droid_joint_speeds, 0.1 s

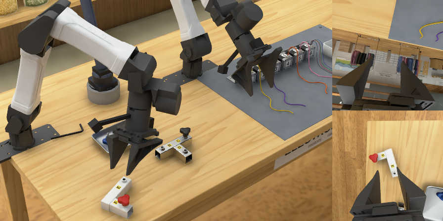R joints 36 17 98 65 112 -69, 386 -189 91, 22 -31 -92, -95 -29 -13, 46. L joints -1 -34 148 10 87 -1, 358 299 108, 83 -4 -56, 4 100 -1, 75. Camera 1216 -700 986, -63 49 -60, 60 80 2

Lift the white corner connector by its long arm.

[0.05, 0.11, -0.09, 0.07, 0.08, -0.05, 0.39, 0.00, 0.00, 0.00, 0.00, 0.00, 0.00, 0.00]
